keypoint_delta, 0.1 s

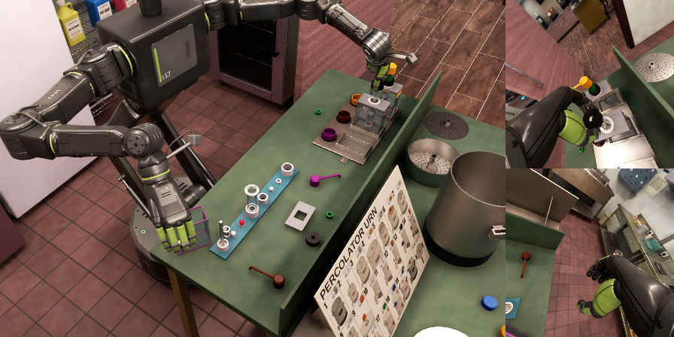R -162 801 567, 0 100 0, 47 -1 -88, 50, tips 15 14 124, 21 79 125, 4 80 125, -12 80 122, -27 82 109. L 406 861 1198, 0 100 2, -45 2 -89, 33, tips 15 -22 124, 24 -70 125, 6 -70 125, -10 -42 56, -22 -42 51. Base. Camera 1066, -1 73 69, 100 1 0

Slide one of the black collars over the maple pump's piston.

R500500500498500504502500496t500501500i500500500m500500500r500501500l500500500 L500505500506500514493500487t502480495i499511497m499509497r500501501l500500500 B500500500
